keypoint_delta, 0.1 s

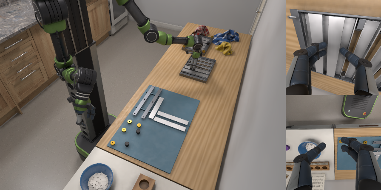R -276 819 672, 0 100 0, 38 0 93, 39, tips 0 -28 145, 12 27 147, -12 27 147. L 400 1012 1366, -7 97 -22, 44 22 87, 34, tips 0 26 145, 12 -25 146, -12 -25 147. Base. Camera 1904, 0 69 72, 100 0 0

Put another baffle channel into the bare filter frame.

R500500500t500500500i500499500m500500500 L499499500502502504498500496t500500500i500500500m500500500 B500500500
